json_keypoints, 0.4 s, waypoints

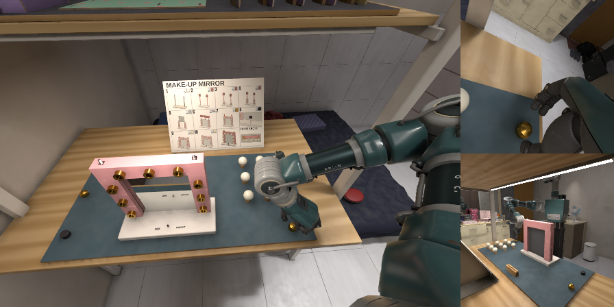R 314 -288 58, 0 0 -100, -54 -84 0, 44, tips 15 17 124, 23 76 125, 7 76 125, -10 40 66, -21 39 60. Base. Head -17 45. Camera 130 -28 593, 68 -21 -71, -29 -96 0
{"arm": {"points": [314.3, -288.4, 177.7, 331.4, -261.3, 57.7, 296.5, -315.2, 57.7], "thumb": [14.8, 16.8, 124.3], "index": [23.5, 76.1, 125.0], "middle": [6.5, 75.8, 125.0], "ring": [-9.6, 40.1, 66.4], "little": [-21.4, 38.9, 59.7]}, "base": [0.0, 0.0, 0.000], "head": [-0.299, 0.780]}

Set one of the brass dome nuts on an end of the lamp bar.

{"arm": {"points": [314.1, -288.5, 147.7, 328.3, -266.2, 27.8, 299.6, -310.3, 27.7], "thumb": [14.9, 22.9, 124.3], "index": [23.5, 69.0, 125.3], "middle": [6.5, 70.7, 124.9], "ring": [-9.7, 40.1, 65.8], "little": [-21.1, 39.6, 59.8]}, "base": [-0.1, 0.0, 0.000]}
